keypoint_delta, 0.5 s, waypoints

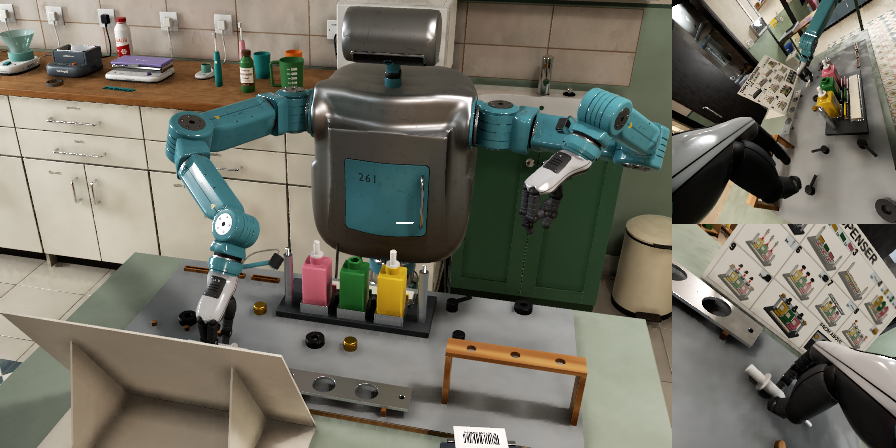R -221 806 1052, 0 100 0, -42 0 -91, 4, tips 15 32 124, 17 58 126, 6 44 63. L 359 579 1103, 0 100 1, 86 0 52, 11, tips 15 -28 124, 15 -65 126, 6 -43 74. Base. Camera 834, 0 46 89, 100 0 0

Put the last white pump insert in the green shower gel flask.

R510484495494499517483499495t500493500i499511500m500500504 L500500500496500497504500502t500500500i500500500m500500500
